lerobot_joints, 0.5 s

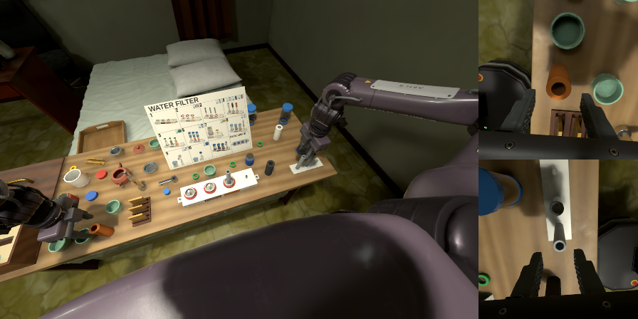R joints 107 75 -125 103 -71 0 27, 415 -407 924, 0 0 -100, -100 0 0, 36. L joints 103 81 -124 105 -69 -3 23, 386 422 901, -1 0 -100, 100 0 -1, 53. Torso joints 786. Base. Camera 121 -22 1483, 51 -17 -84, -31 -95 0
{"right_j1.pos": 107.2, "right_j2.pos": 74.9, "right_j3.pos": -125.4, "right_j4.pos": 103.0, "right_j5.pos": -70.7, "right_j6.pos": 0.3, "right_j7.pos": 26.7, "right_grip.pos": 33, "left_j1.pos": 103.1, "left_j2.pos": 80.7, "left_j3.pos": -124.3, "left_j4.pos": 105.1, "left_j5.pos": -68.9, "left_j6.pos": -3.3, "left_j7.pos": 23.1, "left_grip.pos": 48, "t1.pos": 785.7, "forward.pos": 0.0, "left.pos": 0.0, "turn_left.pos": 0.0}

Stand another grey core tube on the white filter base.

{"right_j1.pos": 107.0, "right_j2.pos": 78.9, "right_j3.pos": -124.9, "right_j4.pos": 96.4, "right_j5.pos": -71.5, "right_j6.pos": 1.2, "right_j7.pos": 16.6, "right_grip.pos": 33, "left_j1.pos": 103.2, "left_j2.pos": 80.6, "left_j3.pos": -124.3, "left_j4.pos": 105.1, "left_j5.pos": -68.9, "left_j6.pos": -3.3, "left_j7.pos": 23.1, "left_grip.pos": 48, "t1.pos": 785.8, "forward.pos": -0.1, "left.pos": 0.0, "turn_left.pos": 0.0}
